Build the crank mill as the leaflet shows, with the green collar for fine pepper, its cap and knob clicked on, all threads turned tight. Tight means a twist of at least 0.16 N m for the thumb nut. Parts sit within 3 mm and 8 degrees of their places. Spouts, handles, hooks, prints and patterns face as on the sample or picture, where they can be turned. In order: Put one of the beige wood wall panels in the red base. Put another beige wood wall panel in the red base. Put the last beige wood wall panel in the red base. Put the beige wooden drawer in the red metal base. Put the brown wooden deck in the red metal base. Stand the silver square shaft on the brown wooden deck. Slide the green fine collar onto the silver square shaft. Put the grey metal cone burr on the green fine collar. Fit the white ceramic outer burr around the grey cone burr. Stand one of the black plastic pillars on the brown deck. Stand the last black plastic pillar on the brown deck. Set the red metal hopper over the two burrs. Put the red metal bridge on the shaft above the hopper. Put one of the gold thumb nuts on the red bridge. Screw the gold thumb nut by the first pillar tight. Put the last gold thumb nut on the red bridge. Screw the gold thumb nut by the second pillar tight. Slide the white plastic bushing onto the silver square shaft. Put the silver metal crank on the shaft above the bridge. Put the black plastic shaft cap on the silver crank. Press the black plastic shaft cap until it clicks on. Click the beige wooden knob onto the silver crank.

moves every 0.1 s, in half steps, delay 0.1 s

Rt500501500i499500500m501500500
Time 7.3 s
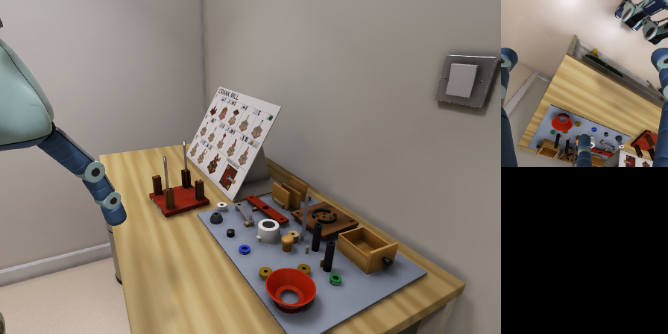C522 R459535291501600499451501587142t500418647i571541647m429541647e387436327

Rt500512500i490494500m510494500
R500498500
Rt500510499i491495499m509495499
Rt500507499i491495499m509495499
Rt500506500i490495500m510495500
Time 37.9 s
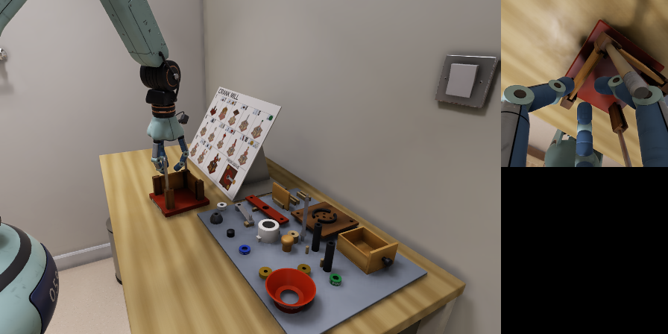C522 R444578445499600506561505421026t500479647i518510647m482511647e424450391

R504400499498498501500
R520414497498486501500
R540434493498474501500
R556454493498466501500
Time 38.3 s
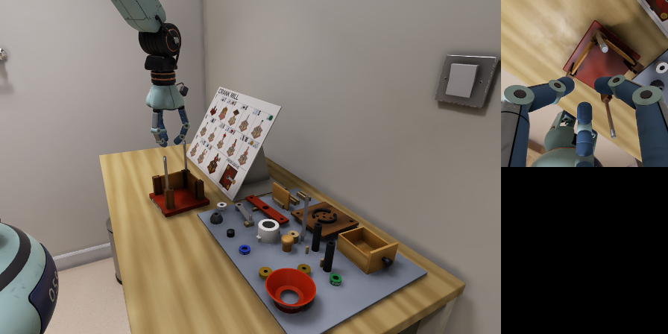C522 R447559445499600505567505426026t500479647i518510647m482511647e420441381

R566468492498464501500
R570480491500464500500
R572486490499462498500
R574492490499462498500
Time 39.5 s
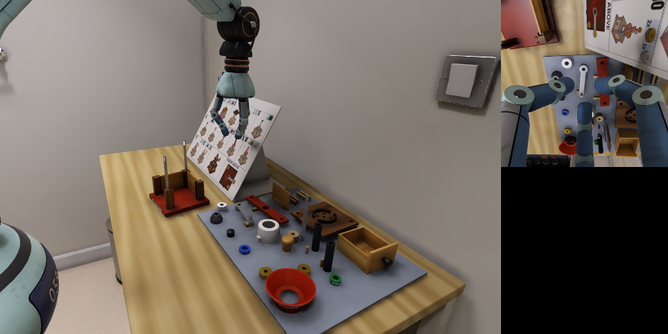C522 R493552438498600501600502499026t500479647i518510647m482511647e439450380

R574506490501464498500
R574508490501464498500
R572510490499464498500
R571512488499464498500
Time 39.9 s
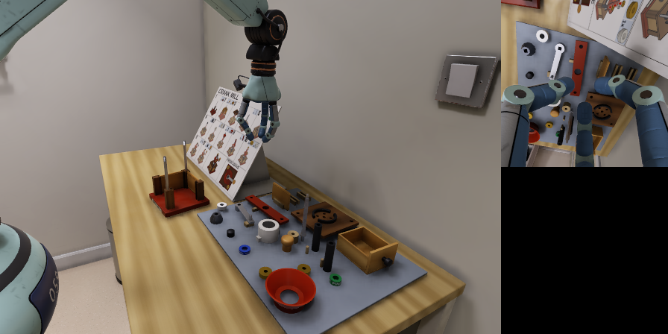C522 R509554435499600500596501527026t500479647i518510647m482511647e448458381

R570520489501464498500
R560542492501474498500
R546564493499484498500
R526584497499492498500
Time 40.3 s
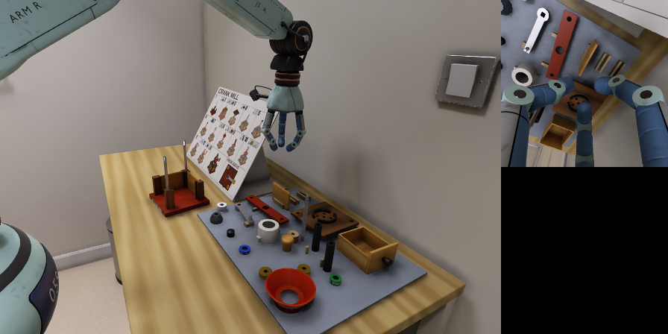C522 R523561433499600500588500547026t500479647i518510647m482511647e457468382

R508590500
R500580500
R500566500
R500546500
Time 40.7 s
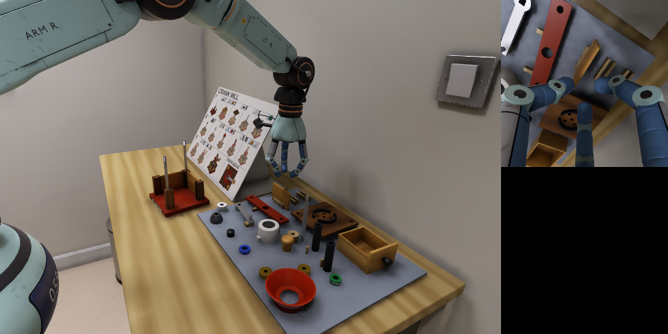C522 R525578433500600500587500549026t500479647i518510647m482511647e462478385

R500530500
R500512500
hold
hold
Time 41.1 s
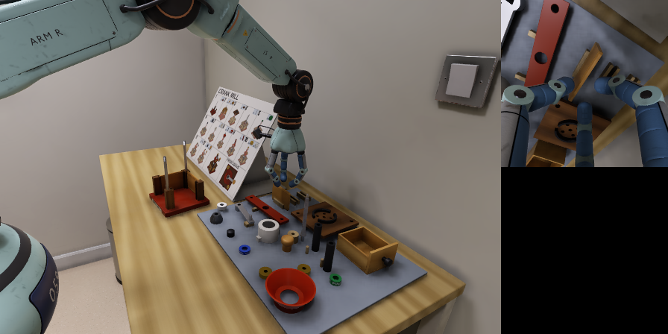C522 R525584433500600500587500549026t500479647i518510647m482511647e463481386

hold
R500508500
R500518500
R500526500
R501528502
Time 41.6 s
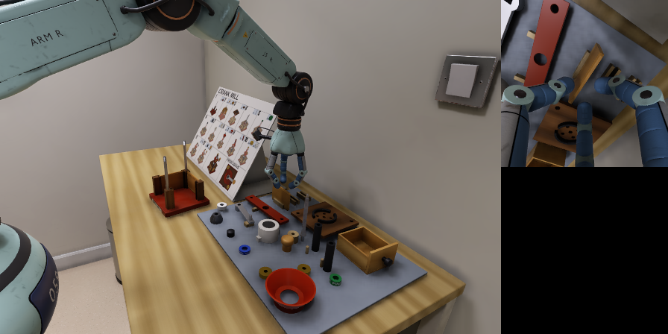C522 R525586432500600500587500549026t500479647i518510647m482511647e463482386

R501522502
R500514500
R499508498
hold
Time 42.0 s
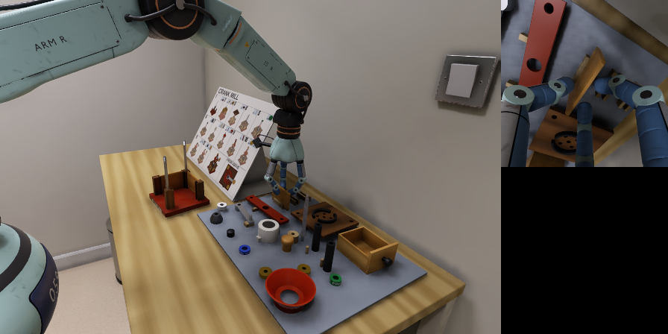C522 R525590433500600500587500549026t500479647i518510647m482511647e464485387

R500500500
hold
Rt500505500i496497500m504497500
hold
Rt500506500i495497500m504497500
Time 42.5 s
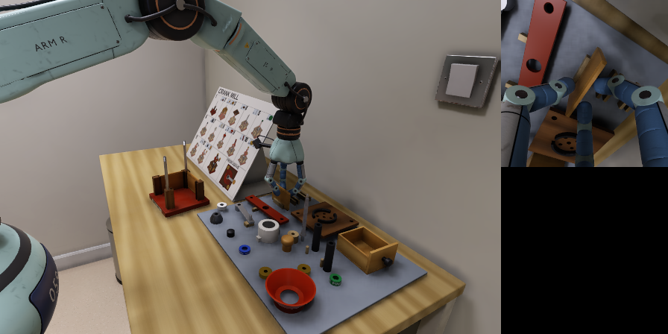C522 R525591433500600500587500549022t500481647i517509647m483510647e464485387

Rt500506500i495498500m505497500
Rt500505500i495498500m505498500
Rt500506500i495497500m505498500
Rt500501500i495497500m503498500
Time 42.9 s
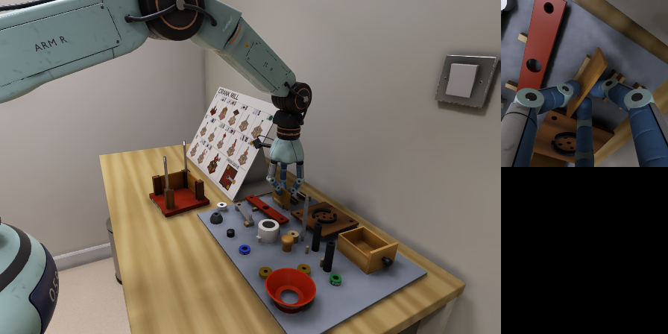C522 R525591433500600500587500549010t500487647i511507647m488507647e464485387

Rt500500499i495496499m500499499
Rt500508496i492495495m508495495
Rt500515493i487491491m514491491
Rt500520490i483489487m519488487
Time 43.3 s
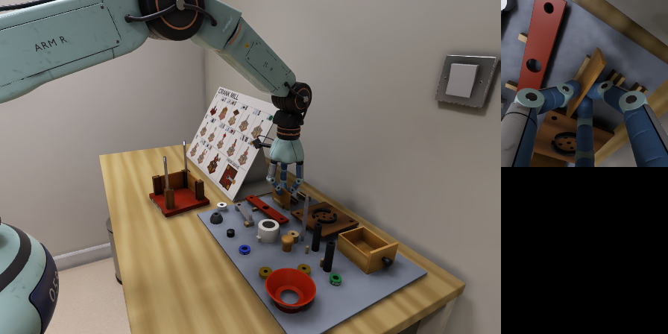C522 R525591433500600500587500549004t500488647i507506646m492506646e464485387

Rt500518490i485488488m516488489
Rm514488489
Ri486487488
hold
R500496500
R500484500m513487490
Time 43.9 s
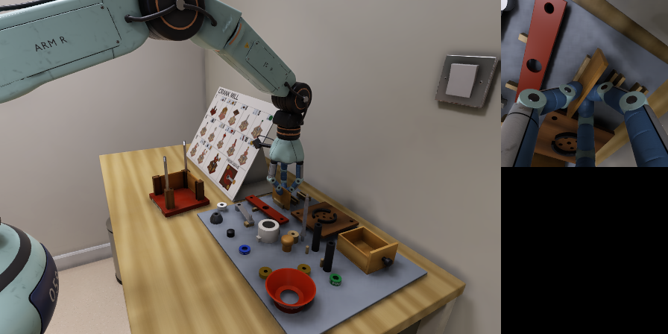C522 R525591433500600500587500549002t500490647i506505645m494506645e464485387

R500466500
R500442500
R500420500i487486489
R500406500
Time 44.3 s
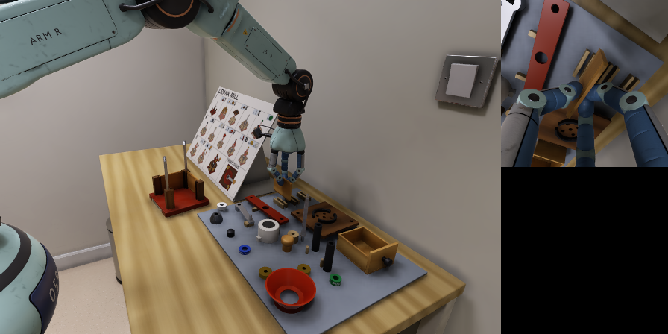C522 R525581433500600500587500549002t500490647i506505645m494505645e463481386

R498400501
R494404500500496500500m512486490
R485422498501492502500
R470446498501480502500
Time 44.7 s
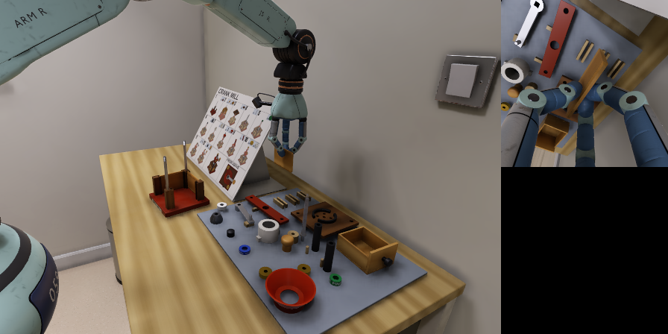C522 R524561433501600500586499551002t500489647i506505645m494505645e459471383

R460466499500470500500i488485489
R454480498500464500500i484489487m516489488
R452486499500462500500
R451488497500464500500
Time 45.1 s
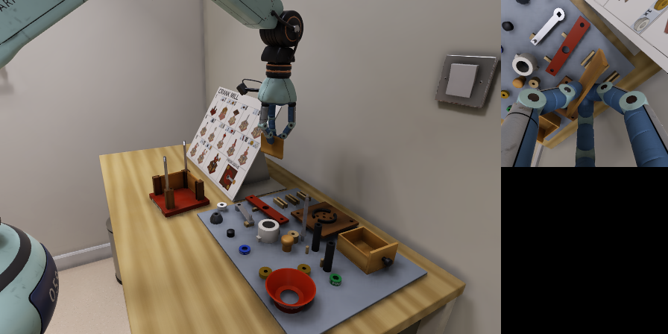C522 R515554432500600501572499569002t500489647i506505645m494505645e453461380

R451488497500464500500
R451490497500464500500
R451492497499464502500
R452492499501462502500
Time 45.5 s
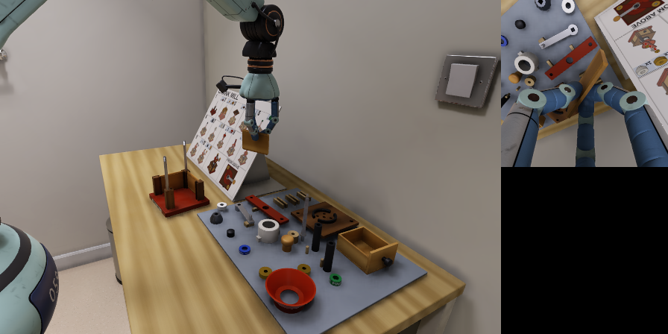C522 R505551432501600501551499586002t500489647i505505645m494505645e446454378

R452494499500462500500
R449494497500464500500
R449494497500464500500
R449494497501464502500
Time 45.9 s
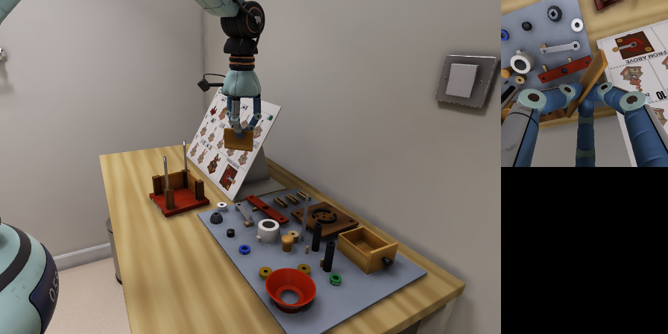C522 R494550431500600501525499597002t500489647i505505645m494505645e440448376

R451494497501464502500
R451494497500464500500
R451496497500462500500
R450496499501462502500
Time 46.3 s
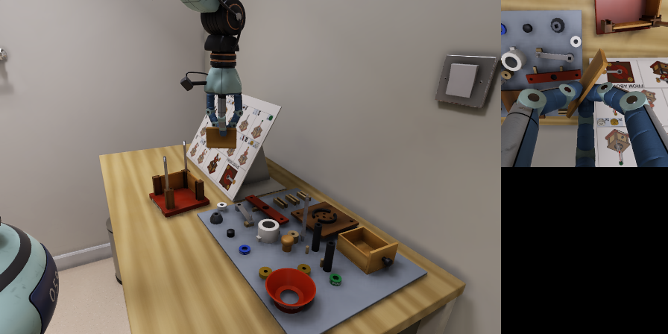C522 R483549431500600501497499600002t500489647i505505645m494505645e433443374

R451498497501464502500
R449498497500464500500
R449500497500464500500
R449500497501464502500
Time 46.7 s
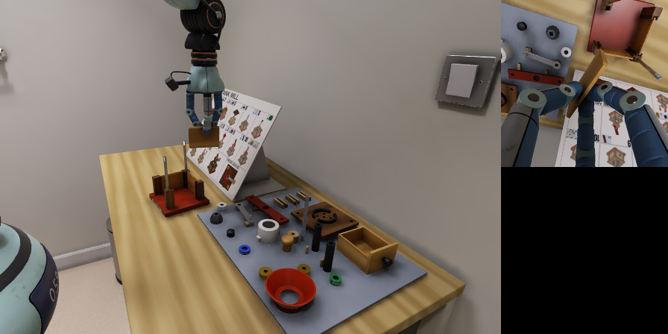C522 R472548430500600501469499595002t500489647i505505645m494505645e428439372

R451504497501464502500
R452516499500466500500
R454532498500472500500
R471560500501484502500
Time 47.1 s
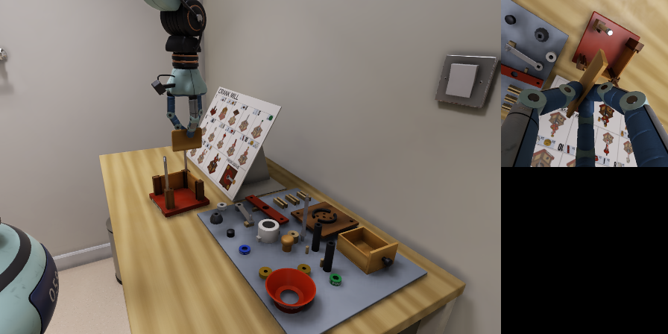C522 R461551430499600501446499584002t500489647i505505645m494505645e423437370

R492580500
R500580500
R502566499
R500546500
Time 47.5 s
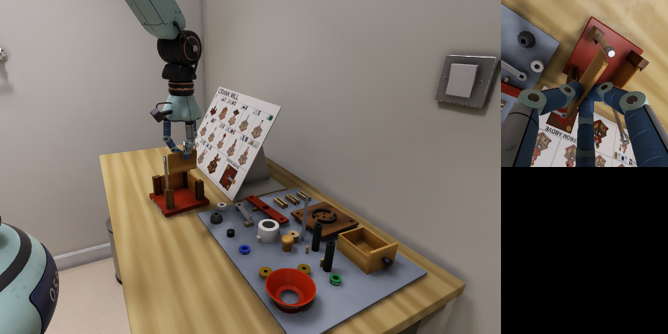C522 R459567430498600501442498582002t500489647i505505645m494505645e426441376

R500528500
R499512498499500498500
hold
Ri485488488m515487488
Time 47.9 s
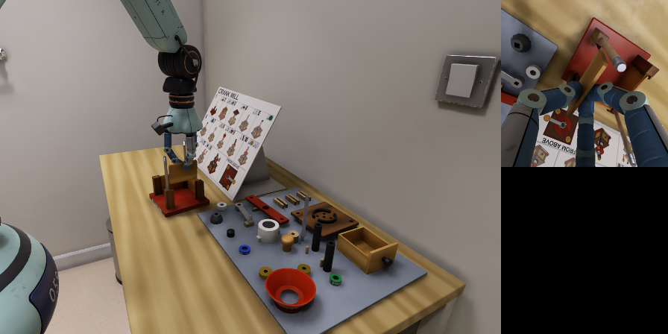C522 R459572430499600501442499582002t500489647i505505645m494505645e429444380

hold
R500502500
R498506501496500495500
R498510501493500490500
R498510501493500491500
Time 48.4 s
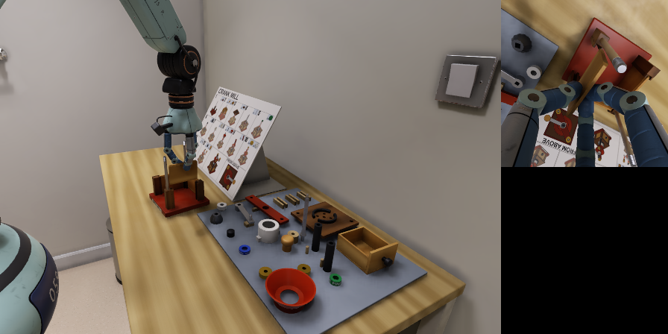C522 R459572430500600500442500582002t500489647i506505645m494505645e428444380

R500508500
R502508499
R500508500
R500510500
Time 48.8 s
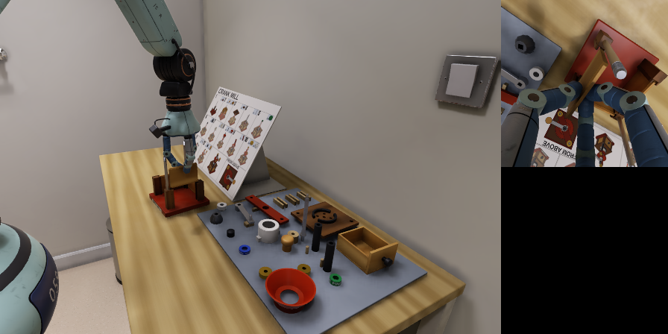C522 R459574430504600497442505582002t500489647i506505645m494505645e428445382

R500510500
R500506500
hold
hold
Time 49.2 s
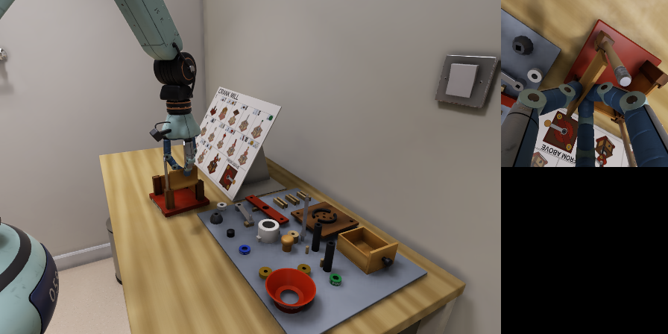C522 R459576430504600497442505582002t500489647i506505645m494505645e428446383

R500510500
R500522500
R500532500
R500538500
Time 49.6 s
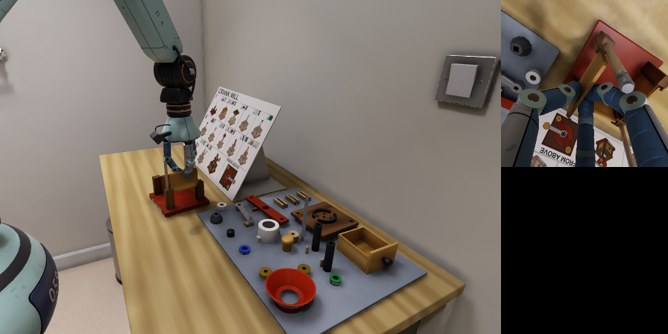C522 R459578430504600497442505582002t500489647i506505645m494505645e429447384

R500536500
R502530499
R502522499
R500514500
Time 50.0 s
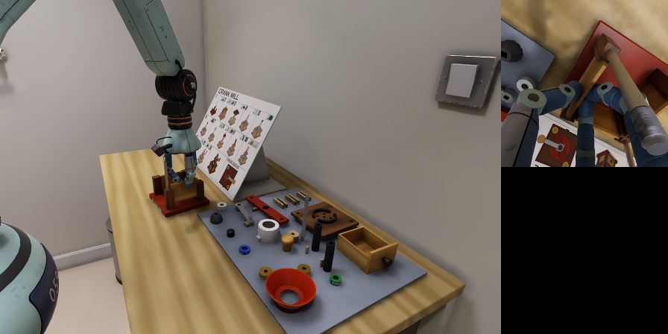C522 R459586430504600497442505582002t500489647i506505645m494505645e432452388

R499508498
hold
hold
hold
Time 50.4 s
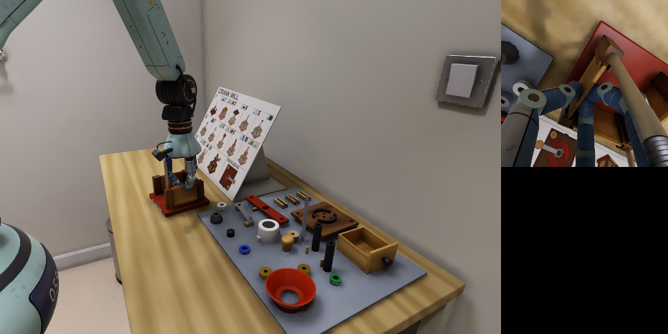C522 R459588430504600497442505581002t500489647i506505645m494505645e432453389

Rt500509496i492493495m508493495
R502498499t500499500i499500500m501500500
Rt500498500i502501500m498501500
Rt500496500i503502500m496502500
Rt500491500i510504500m491504500
Rt500491500i512504500m488504501
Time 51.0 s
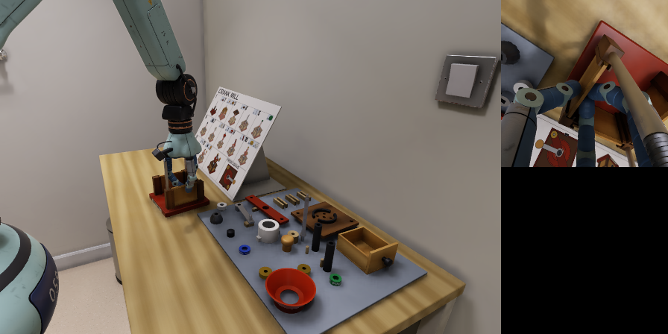C522 R459588430504600497442505582009t500486647i508508646m492508645e432453389

Rt500494499
Ri505501501m495501501
Ri501500501
hold
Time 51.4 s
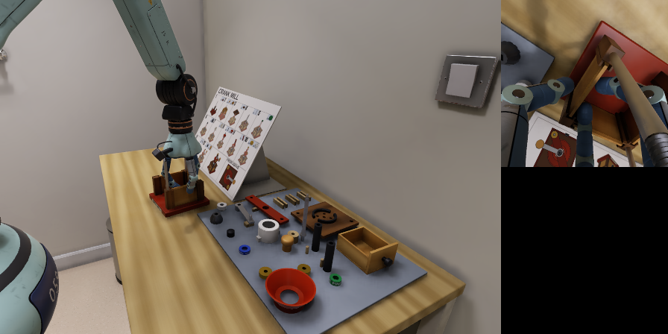C522 R459588430504600497442505582027t500479646i519511646m481511646e432453389

hold
hold
R498484501
R498466501
R500440500
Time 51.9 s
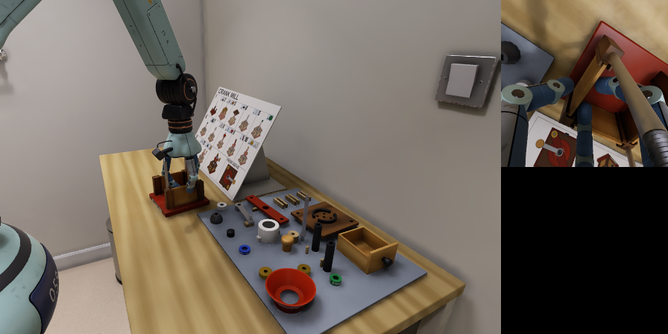C522 R459587430504600497442505582027t500478646i518511647m481511646e432452389

R500420500
R500404500
R503400497
R527410484
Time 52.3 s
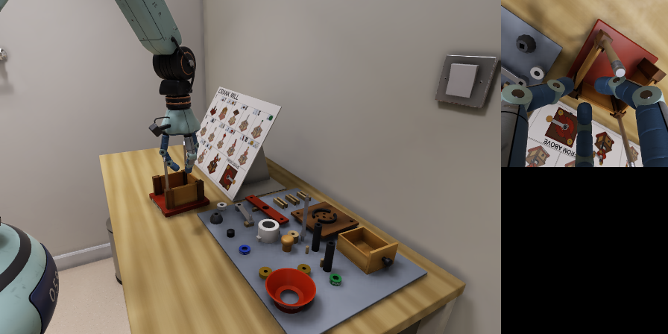C522 R459570430504600498442505582027t500478646i518511647m481511646e427443380

R554430470501502502500
R576456460501504502500
R588478452
R592496451500504500500
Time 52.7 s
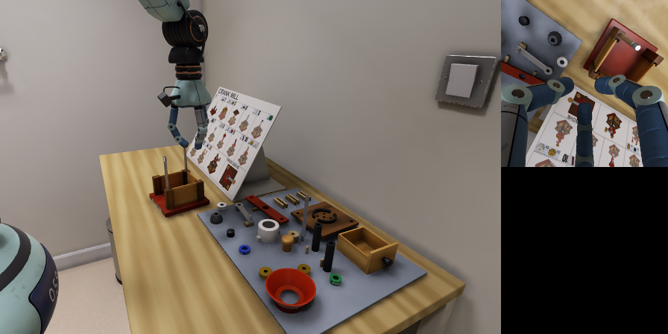C522 R469555424504600498443504582027t500478646i518511647m481511646e426438370

R594504451500506500500
R594508451500504500500
R592512449500504500500
R592516449500504500500
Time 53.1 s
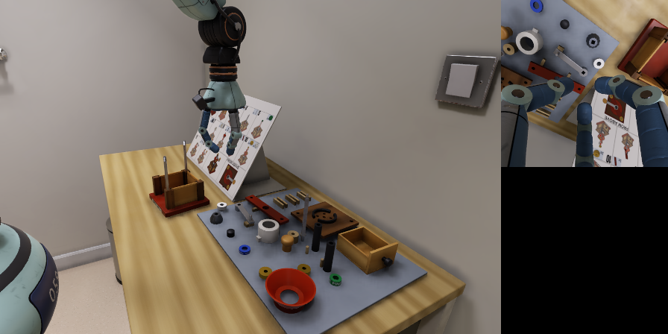C522 R489555413503600498446503584027t500478646i518511647m481511646e435441367

R592518451500504500500
R592518451
R592518451500504500500
R592518449
